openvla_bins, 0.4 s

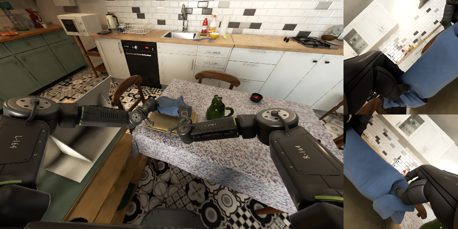R 59 -11 672, 7 2 100, -4 -100 2, 0, tips 22 47 99, 17 62 105, 2 43 108, -11 44 102, -23 45 92. L -86 -50 690, 29 7 95, -33 95 3, 3, tips 13 -24 103, 18 -41 105, 3 -40 107, -11 -40 103, -23 -40 92. Base. Head 3 46. Camera 538, 0 -70 -72

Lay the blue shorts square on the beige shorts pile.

128 128 129 128 128 128 0 128 128 128 128 128 128 128 128 128 128 128 128 128 128 128 128 128 128 128 128 128 1 128 128 128 128 128 128 128 128 128 128 128 128 128 128 128 128 128 128 128 128
